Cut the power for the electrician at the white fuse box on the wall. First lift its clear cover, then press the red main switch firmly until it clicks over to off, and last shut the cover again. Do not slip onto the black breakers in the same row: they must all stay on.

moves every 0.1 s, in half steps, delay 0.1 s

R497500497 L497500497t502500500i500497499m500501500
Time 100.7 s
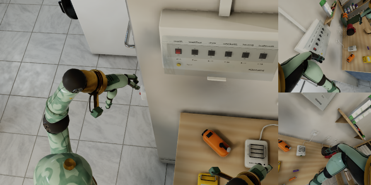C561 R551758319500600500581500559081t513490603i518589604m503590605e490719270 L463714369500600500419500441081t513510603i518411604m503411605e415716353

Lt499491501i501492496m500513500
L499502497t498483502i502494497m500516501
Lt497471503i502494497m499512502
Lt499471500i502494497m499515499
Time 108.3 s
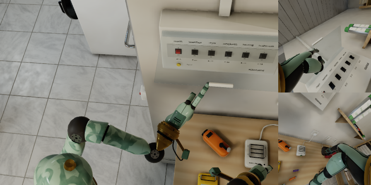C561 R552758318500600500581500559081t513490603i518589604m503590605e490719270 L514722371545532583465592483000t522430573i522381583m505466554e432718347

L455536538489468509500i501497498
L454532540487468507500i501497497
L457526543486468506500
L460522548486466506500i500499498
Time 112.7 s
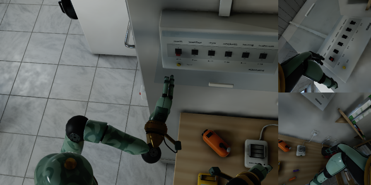C561 R551758319500600500581500559081t513490603i518589604m503590605e489718270 L494731379508543590471587461075t513502606i518411604m502417606e431718347

L522448427519526491500
L526444430519524491500
L525444432518522491500m500499500
L523440438516522490500e508500481
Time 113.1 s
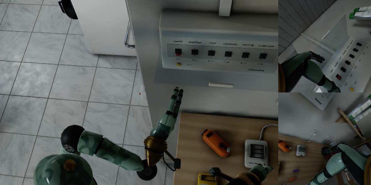C561 R552758318500600500581500559081t513490603i518589604m503590605e490719270 L500719363527529592471593479081t513510603i518413605m504410605e429715339

L520432462510514495500e512506502
L516428495503506497500e517510518
L510446528e515512532
L506474548e510510536
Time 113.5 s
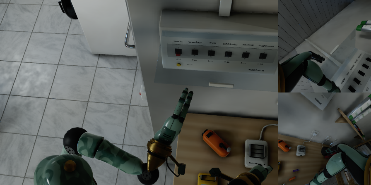C561 R552758318500600500581500559081t513490603i518589604m503590605e490719270 L506705357536524590473595486081t513510603i518413605m503410605e431716338

L503516545
L499554529
L496578511500498500500
L497592503497496503500i500498499
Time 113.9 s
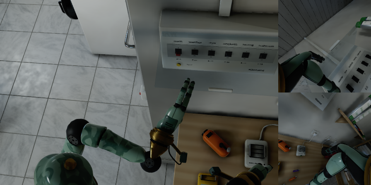C561 R552758319500600500581500559081t513490603i518589604m503590605e490719270 L507711365536523590473595486081t513510603i518413605m503410605e432717344

L500596508492490506500
L502596520487486507500i500497499
L504592535487484509500
L504586547485484508500e538530505
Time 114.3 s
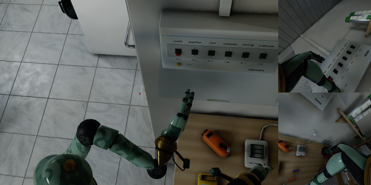C561 R552758318500600500581500559081t513490603i518589604m503590605e490719270 L508731368528530591471593479081t513510603i518412604m503410605e438721346

L507576559485484508500e534528504
L508564568486484506500i500501500
L507550567486486504500
L505536564488488505500
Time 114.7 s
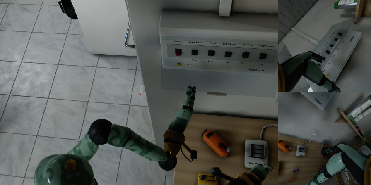C561 R552758318500600500581500559081t513490603i518589604m503590605e489719270 L510747381515540590469589466081t513510603i518411604m503410605e445727348

L504522554491490503500m500501501
L504512541493494502500
L501506525497496501500
L497504516m500501500
